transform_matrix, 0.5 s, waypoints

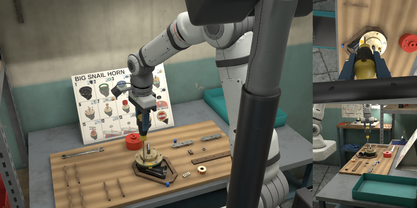R 485 154 1097, -1 2 -100, 98 18 -1, 31. Base. Camera -400 420 1704, 82 -29 -50, -34 -94 -1
matrix: -0.176 0.984 -0.011 0.485 0.984 0.177 0.021 0.154 0.023 -0.008 -1.000 1.097; gripper: 0.031
base: 0.000 0.000 0.000

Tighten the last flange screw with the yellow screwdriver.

matrix: -0.180 0.984 -0.010 0.485 0.983 0.180 0.021 0.154 0.023 -0.006 -1.000 1.118; gripper: 0.022
